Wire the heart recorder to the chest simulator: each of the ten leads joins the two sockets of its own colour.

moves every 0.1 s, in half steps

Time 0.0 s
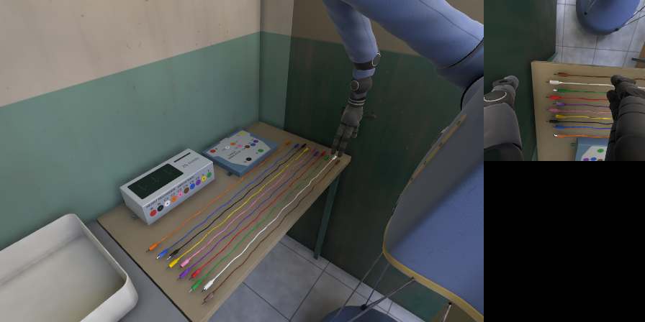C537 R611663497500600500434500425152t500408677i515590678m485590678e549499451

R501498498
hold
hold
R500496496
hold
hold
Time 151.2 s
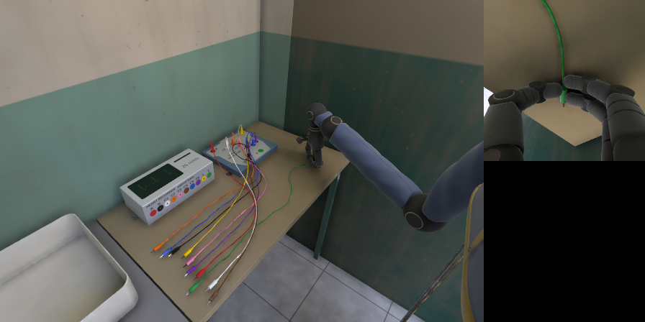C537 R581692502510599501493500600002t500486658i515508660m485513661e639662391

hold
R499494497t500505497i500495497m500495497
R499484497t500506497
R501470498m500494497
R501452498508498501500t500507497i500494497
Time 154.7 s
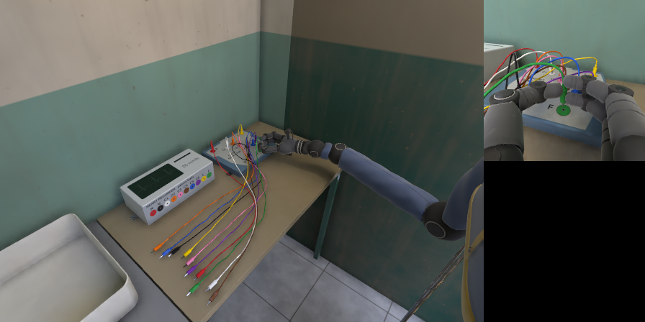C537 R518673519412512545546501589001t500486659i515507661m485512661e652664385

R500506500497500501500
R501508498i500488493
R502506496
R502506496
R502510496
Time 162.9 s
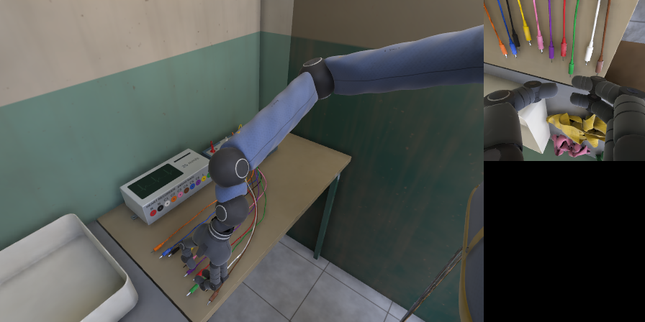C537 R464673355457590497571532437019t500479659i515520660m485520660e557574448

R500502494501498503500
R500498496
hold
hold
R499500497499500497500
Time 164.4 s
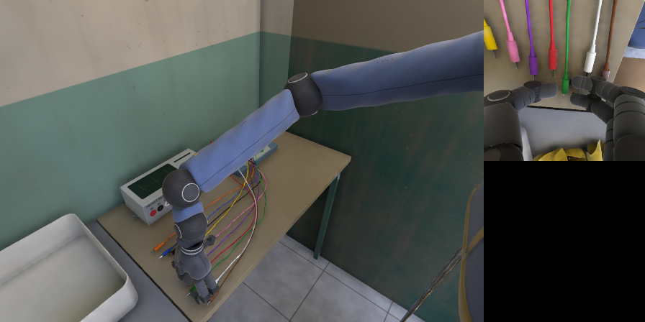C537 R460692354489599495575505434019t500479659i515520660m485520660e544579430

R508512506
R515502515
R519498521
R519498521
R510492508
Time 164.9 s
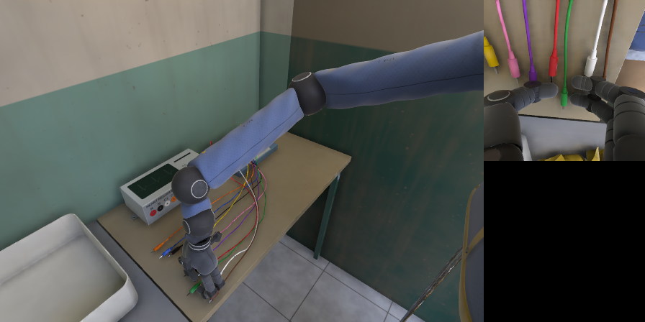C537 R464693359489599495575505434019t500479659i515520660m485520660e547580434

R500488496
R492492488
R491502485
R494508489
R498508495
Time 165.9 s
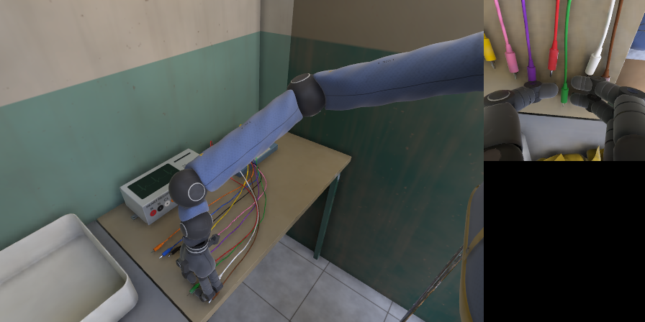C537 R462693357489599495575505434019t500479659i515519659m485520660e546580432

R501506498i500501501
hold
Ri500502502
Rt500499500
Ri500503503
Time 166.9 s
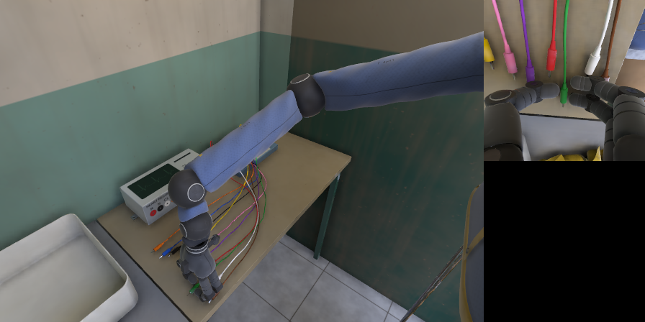C537 R462693357490599495575505434013t500482657i515518659m485518659e546581432

Rt500506497i500495499m500495498
Rt500505498m500496499
Rt500504499i500497499m500497499
Rt500501500i500499500m500498500
Rm500497500
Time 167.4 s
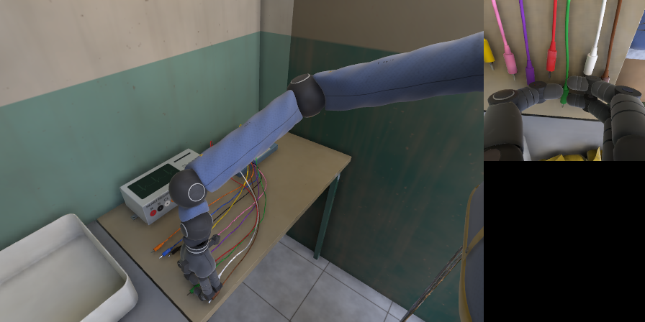C537 R463693357489599495575505434005t500486656i515513658m485514658e546581432

Rt500502500i500499501
hold
Ri500498500m500497499
Rt500504499m500495499
Rt500505498i500497499m500494498
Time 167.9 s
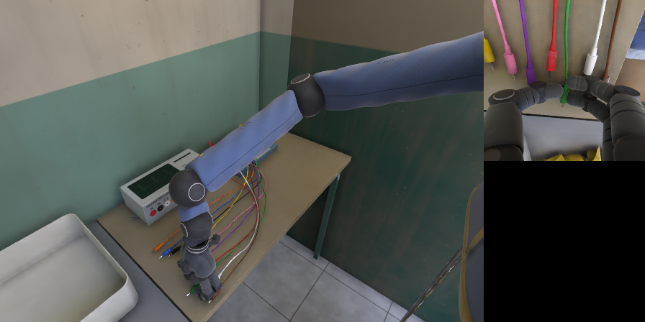C537 R463693357489599495575505434004t500487657i515512658m485514659e546581432

Ri500497499
R501498498t500506498i500497499
Rt500505498
Rm500495498
Rt500504498i500498499
hold
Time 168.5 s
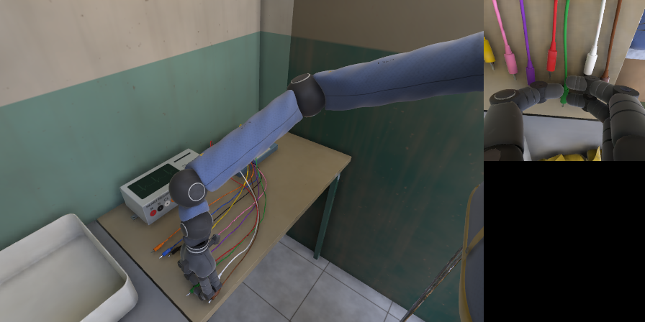C537 R463693357489599495575505434003t500487658i515511659m485514660e546581432

hold
R501488498t500505498i500497499m500494498
R501474498t500506497i500496499
R499454497497504501500m500493497
R502440501496508500500t500507496m500492497
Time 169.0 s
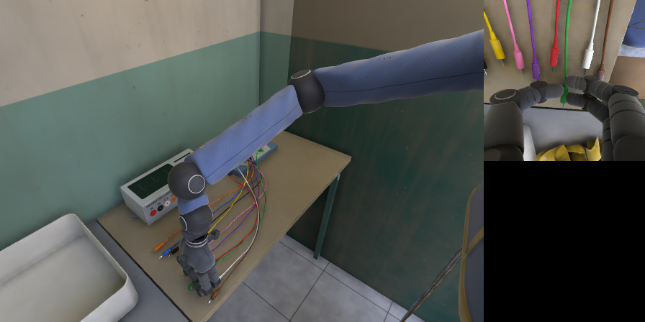C537 R462686357488599494573505432002t500487658i515511659m485514660e547578434

R505432519494516500500i500496498e513466538
R508430544489524500500i500495497m500492496e521438560
R512450581487532499500t500509495i500494497m500491495e544450577
R518474609487540495500t500510494i500493497m500490495e569484580
R523490622490546494500t500511494m500489495e577502575
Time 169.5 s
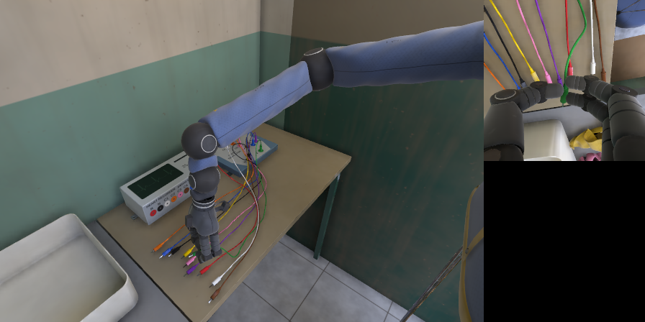C537 R466674376487598488551496414002t500487659i515510659m485513661e557568450

R523494624492550492500t500510494i500494497m500490495e568504560
R520496621495552491500t500511493i500493496m500489494e561502551
R520498619497550490500e553498544
R520496619500548489500e550492540
R521494617501546492500e540464540
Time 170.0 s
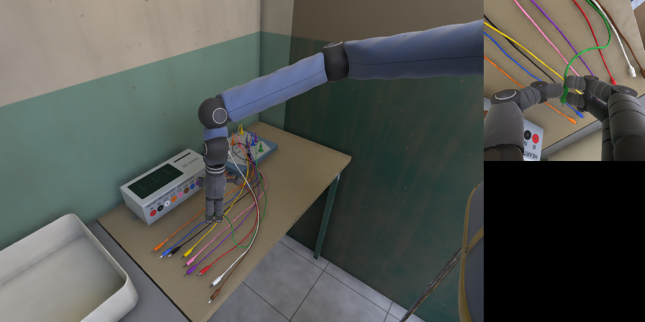C537 R473673410489599490505490401002t500487659i515510659m485513661e574567465

R520494619503544493500e537462537
R520494619503544493500e539478531
R522496619505546493500t500510494i500494496m500490495e541490528
R520494619506548496500t500508495i500495497m500491496e536492523
R516500608508550497500t500509494i500494497m500490495
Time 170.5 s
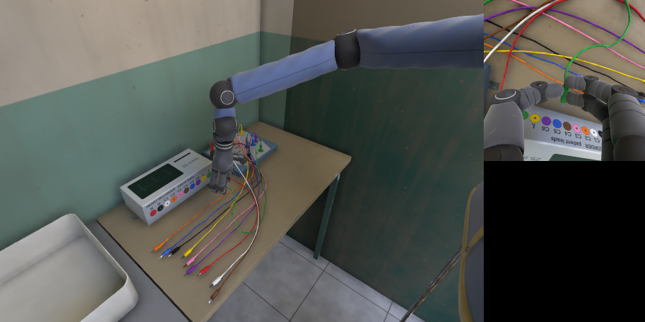C537 R479672444491600497461494408002t500487659i515510659m485513661e585561474

R508510596510550497500t500509495i500495497m500491496
R494528573512546498500t500510494i500494497m500490495
R480542548510540497500i500493496m500489494
R476542527507522499500t500511493
R477532514
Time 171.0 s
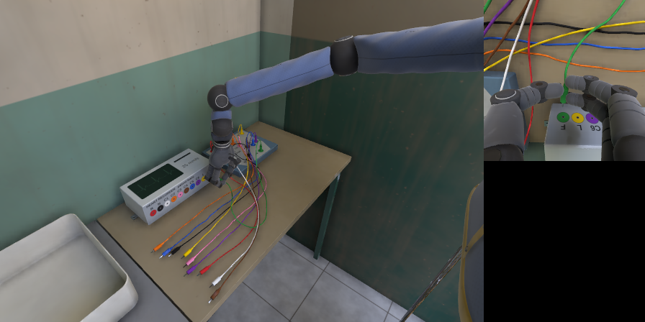C537 R476681460494600505433500426002t500487659i515510660m485513661e584565472

R486516507
hold
Rt500510494i500494497m500490495
Rt500508495i500495497m500491495
hold
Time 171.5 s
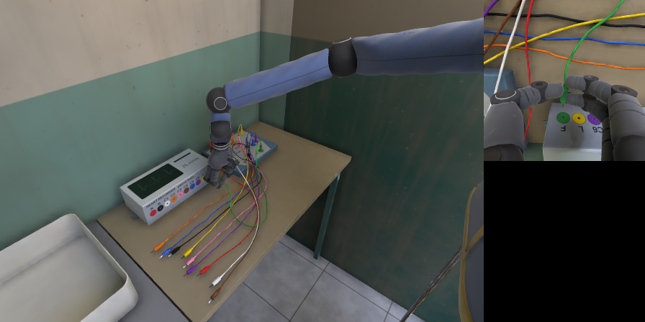C537 R475682461493600506434500425002t500487659i515510660m485513661e582566470

Rm500491496
R500498496
R500498496
hold
hold
R487492510501494503500
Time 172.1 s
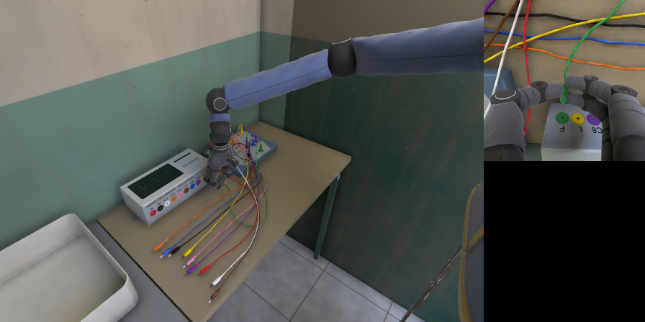C537 R475683461493600506434500425002t500487659i515510660m485513661e582566470

R476490521503490503500
R483490515502492501500
hold
hold
hold
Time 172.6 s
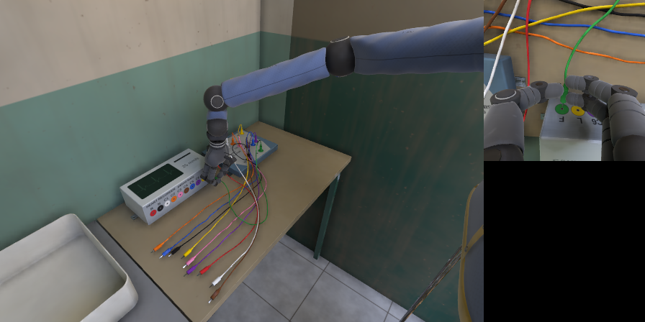C537 R471682464492599506438500422002t500487659i515510660m485513661e580565470

hold
hold
hold
R503496499
hold
hold
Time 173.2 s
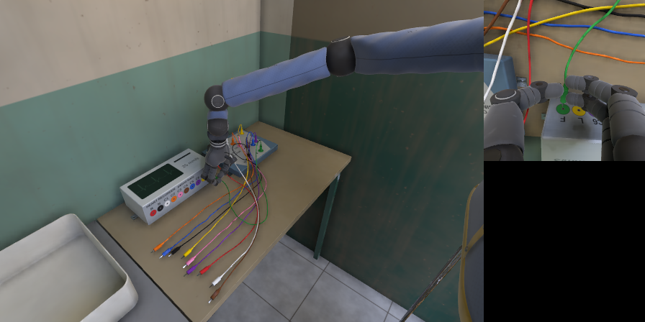C537 R472681464492599507438500422002t500487659i515510660m485513661e581565470

hold
R500498496
R495498496
R494498500
R493498501
R495498502
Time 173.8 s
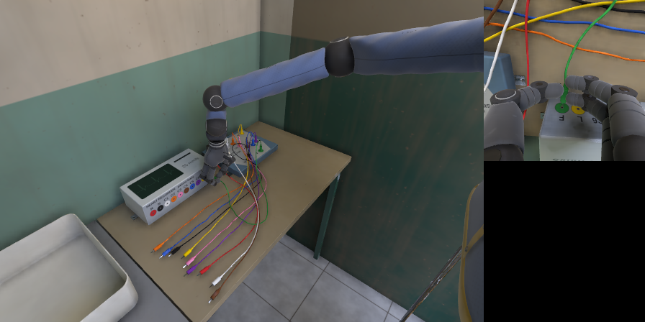C537 R470682465492599506438500422002t500487659i515510660m485513661e580565469

R495496502
R495496502
R495496502
R496496500
hold
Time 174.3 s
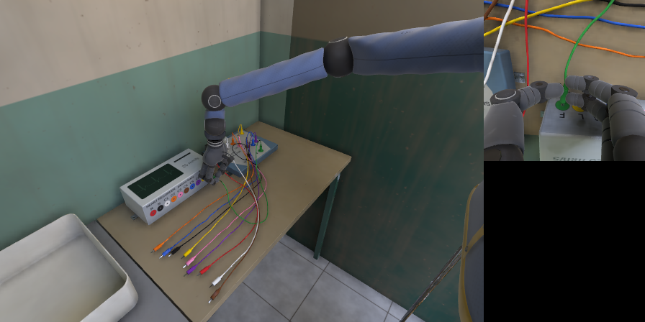C537 R469682466492599506438500422002t500487659i515510659m485513661e578565468

Rt500509494i500494497m500491495
Rt500510494m500490495
Rt500511493i500493496m500489494
R498496499t500517489i500488493m500484491
R495496502t500520486i500485491m500481489
R492496503t500521485m500481488
R490496504i500485490m500480488
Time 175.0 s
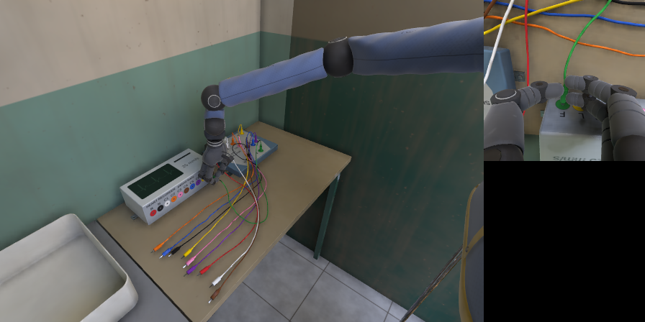C537 R469682466492599506438500422001t500488659i515509659m485513661e578565468

R489496506
R489496506
R488496508
R485496509
R487494510
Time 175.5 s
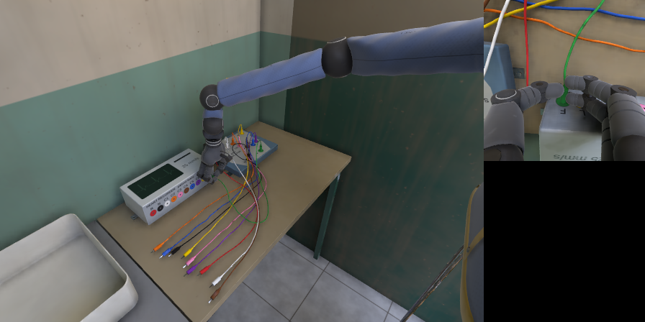C537 R467682468492600506438500422001t500488659i515509659m485513661e576565467

R491494505
hold
hold
R495492502
R496492500e494494498
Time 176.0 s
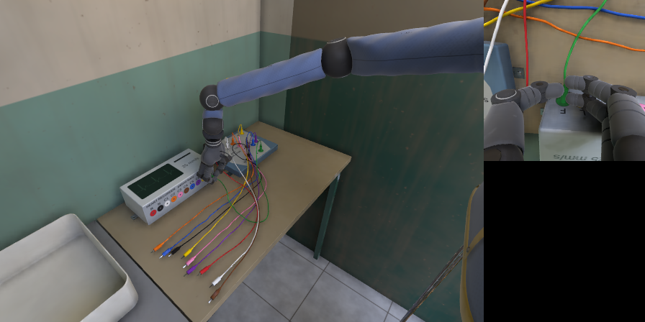C537 R467682468492599507438500422001t500488659i515509659m485513661e576565467

Rt500515489i500490493m500486491e494492498
Rt500503496i500500498m500496496
Rt500495499i500507500m500503498
Rt500494500i500508501m500504499
Rt500494500m500505500
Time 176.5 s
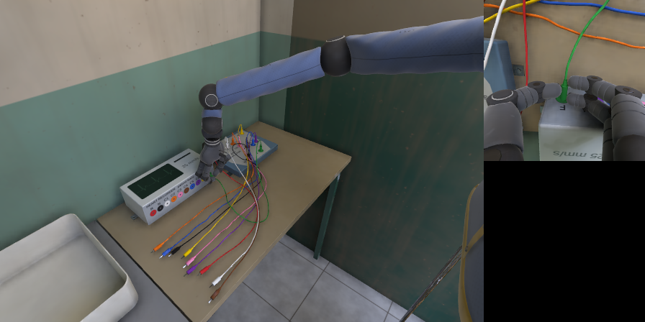C537 R466682468492599507438500422010t500483658i515516660m485515659e576564467

R503498497t500497501i500503501m500503501
Rt500499500m500502501
R503494497m500502500
R504470495m500501500
R503442493500496500500t500498500i500503500m500502500
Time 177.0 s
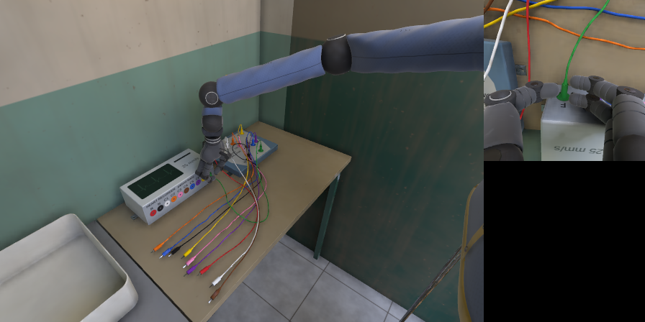C537 R467678468492599507438500422015t500481658i515518660m485518660e577563468

R507422479502476501500
R509420456504454502500t500498500
R500442422504442506500
R486474393503438508500e490484498
R476494375503438510500
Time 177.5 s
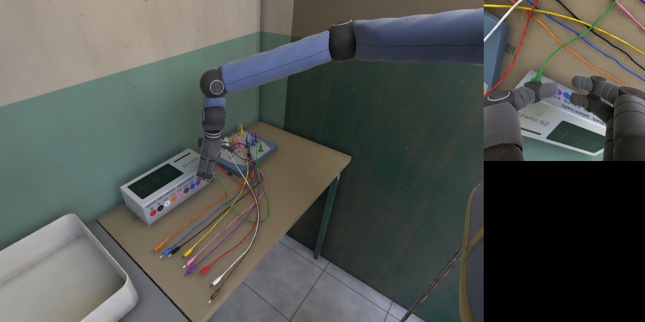C537 R466664449484599505480502402019t500479658i515520660m485520660e580554472

R472500378500444511500
R476502380499450513500
R476502380498452514500
R475502377500450515500e477512482
R475506377505450515500e469508476
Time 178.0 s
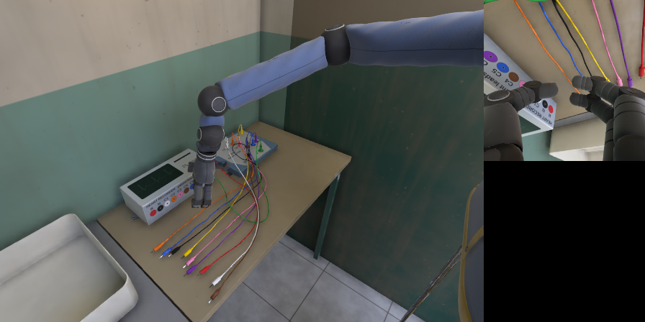C537 R457666417472596496528504404019t500479658i515520660m485520660e574556468

R475510382509448515500e466510473
R479514388509446515500e465512470
R484518403512450513500
R489520417514454514500
R491518433511462511500
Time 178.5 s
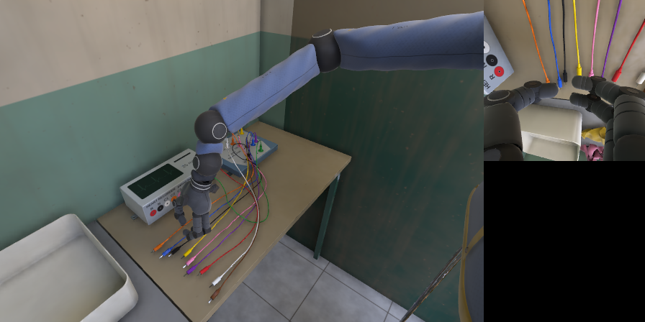C537 R451671390464593493567520428019t500479658i515520660m485520660e564558460

R494512452509472510500
R497506471504484506500
R500500489501494503500
hold
hold
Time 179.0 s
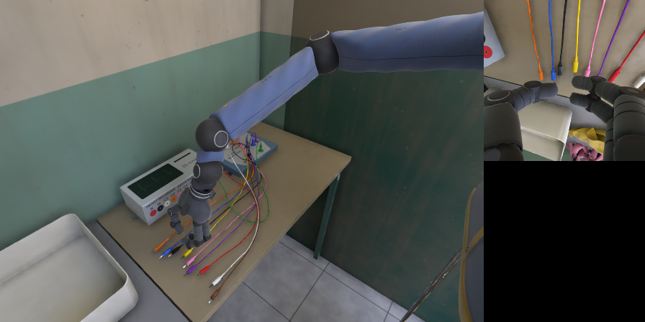C537 R450672386462592491573525436019t500479658i515520660m485520660e562558458

R507520505500500485500
R511542511501498470500
R512550513503498462500
R513548512502498464500
R513550510503500471500
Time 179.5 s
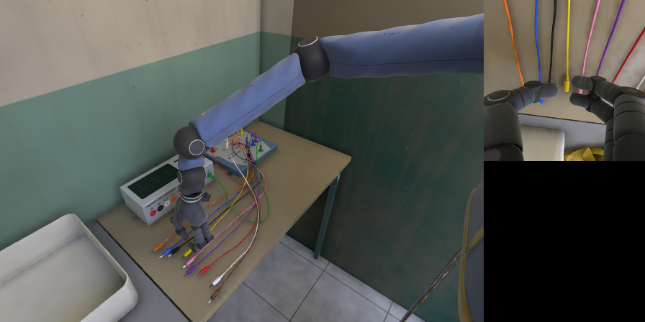C537 R454684389488599491578504437019t500479658i515520660m485520660e552560449

R514550508503500482500
R509542504e483518473
R504530502501500498500
R497514492
R490504483
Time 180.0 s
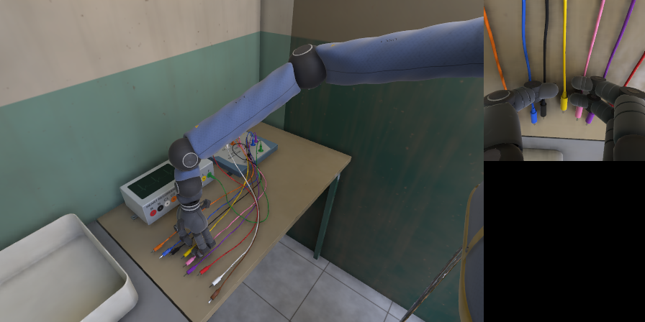C537 R455693390493599491578500437018t500479658i515520659m485520660e547564443

R486502477
R486500477
R486500477
R487498479i500501502
R496494490
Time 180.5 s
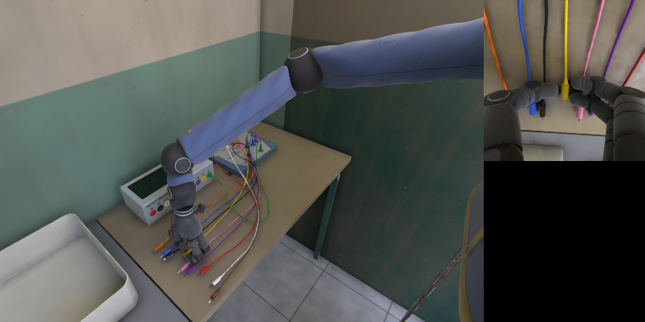C537 R451693385494599491578500438018t500479658i515519659m485520660e544564438

R503490499i500502502
R508494506
R510500508
R508506506i500500499
R502506501
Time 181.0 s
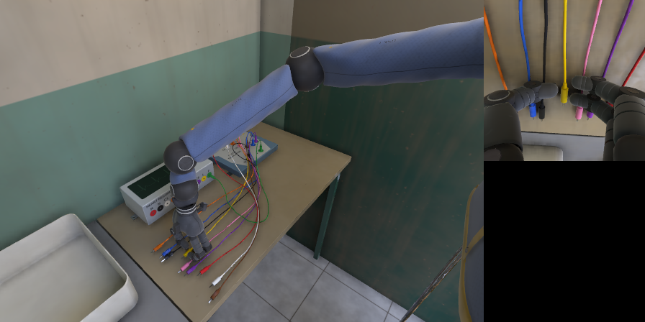C537 R453693387493599491578500437019t500479658i515520659m485520660e545564440

R501506498
Ri500500501
hold
Ri500500502
hold
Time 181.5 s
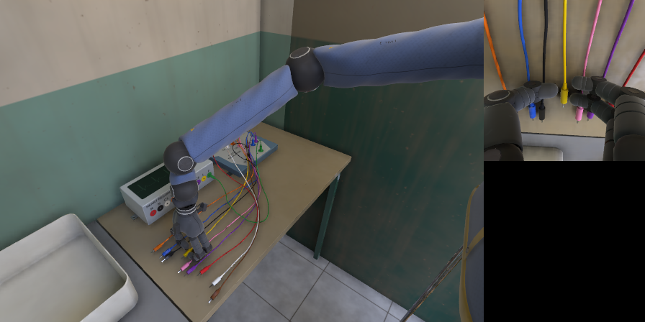C537 R452693387494599491578500437019t500479658i515520659m485520660e545565439

Rt500503500i500497502m500497500
R502500496t500502499i500500501m500498499
R500498496502498501500t500504498i500498500m500496498
Rt500506497i500496498m500495497
Rm500495498
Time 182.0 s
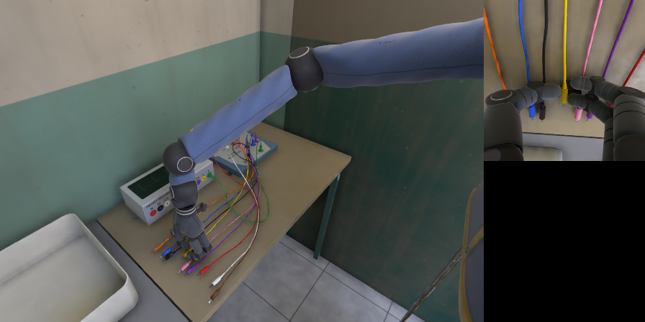C537 R452693387494599492578500438009t500484656i515518658m485515658e545564439

Rt500504499i500496499
Rt500503500i500497500m500497500
Rt500501501i500499501m500499501
Rt500500501
Rm500498500
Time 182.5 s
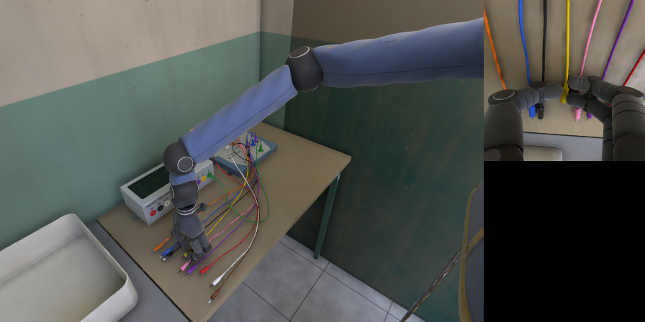C537 R452693387494599492579500438006t500486657i515515658m485514659e545564439

Rt500501500i500499501
hold
Rt500502500i500498500m500498500
Rt500503499i500497499m500496499
Rt500504499i500497499
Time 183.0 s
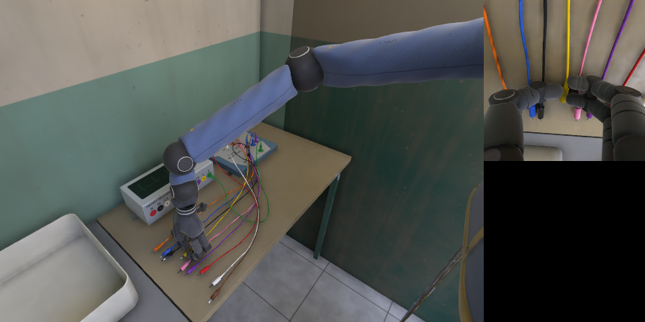C537 R452693387494599492579500438004t500487657i515513659m485514660e545564439

Rt500505498i500497499m500495498
R502498496i500496499m500494498
Rt500505497m500493497
Rt500505498m500494498
Rt500504498i500498499
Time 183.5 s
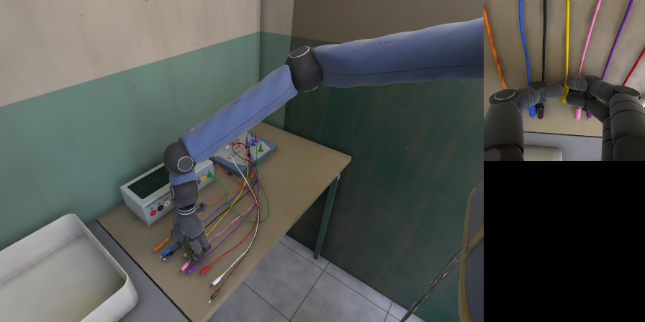C537 R452693387493599492578500438003t500487658i515512659m485513660e545564439

Rt500505497
Rt500506497i500497499m500493497
hold
hold
R501488498t500509495i500494497m500491495
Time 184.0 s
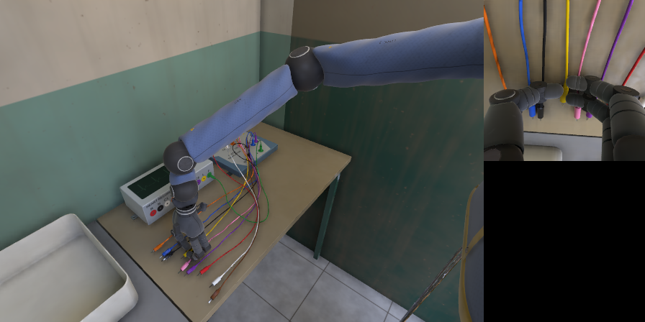C537 R453693386493599492578500438003t500487658i515512659m485513660e545564439

R501472498500502500500t500510494m500490495
R499450497501506498500t500507496i500496498m500492496
R502436501501512498500
R508428523502526496500t500508496
R516432550502540494500
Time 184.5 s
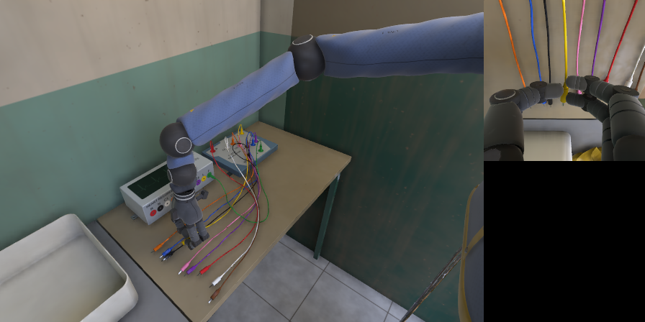C537 R454678390494600494568500427003t500487658i515511659m485513661e547558444

R523454576502548494500t500509495i500495497m500491495e534478544
R528478594502554496500t500510494i500494497m500489495
R530488601501558498500
R532492602503560499500
R532494602503560497500t500510494i500493497
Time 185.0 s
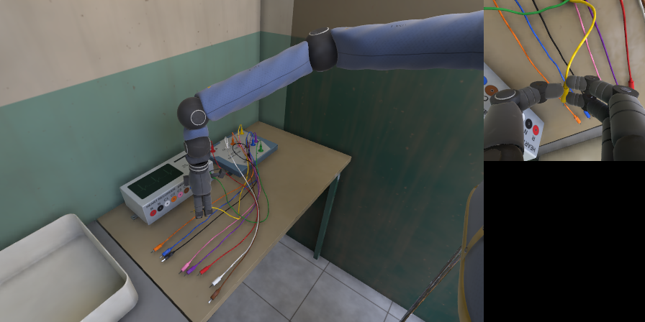C537 R462673417493600498521500402003t500487658i515511659m485513661e560556458

R530494601506560496500
R531496599508562497500
R530496601510562497500e521484522
R529500603510566497500e514470519
R521504597509568499500e513490512
